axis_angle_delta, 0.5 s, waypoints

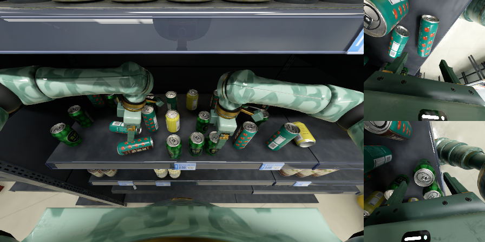R 349 -135 138, 0 0 -100, -100 9 0, 93. L 362 192 151, -7 33 -94, -98 -21 0, 82. Base. Head 0 50. Camera 89 0 524, 64 0 -77, 0 -100 0

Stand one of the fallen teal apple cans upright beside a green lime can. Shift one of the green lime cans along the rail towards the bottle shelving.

right position: 0.1 0.0 -0.2; rotation: -0.32 -0.87 -0.37 0.1
left position: 0.2 -0.5 -8.1; rotation: 0.01 0.03 1.00 2.5
base: 0.0 0.0 0.0
head: -0.1 0.0
